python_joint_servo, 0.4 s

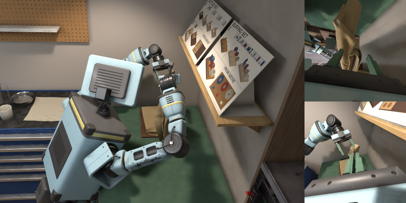R joints 152 33 -75 97 -84 49 14, 522 1 536, 57 76 -31, 82 -53 21, 5. L joints 140 34 -76 61 140 -88 119, 576 140 435, -3 -82 -58, 98 -15 16, 70. Torso joints 375. Base. Camera -190 -1099 1241, 40 73 -56, 89 -45 4
right.servo_j([2.647, 0.583, -1.310, 1.695, -1.464, 0.864, 0.238])
right.gripper.move(0.005)
left.servo_j([2.451, 0.600, -1.335, 1.070, 2.448, -1.532, 2.083])
left.gripper.move(0.070)
torso.move(0.375)
base.move(0.000, 0.000, 0.000)

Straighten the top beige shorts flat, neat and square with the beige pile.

right.servo_j([2.648, 0.584, -1.310, 1.696, -1.467, 0.862, 0.242])
right.gripper.move(0.000)
left.servo_j([2.441, 0.598, -1.332, 1.113, 2.440, -1.495, 2.106])
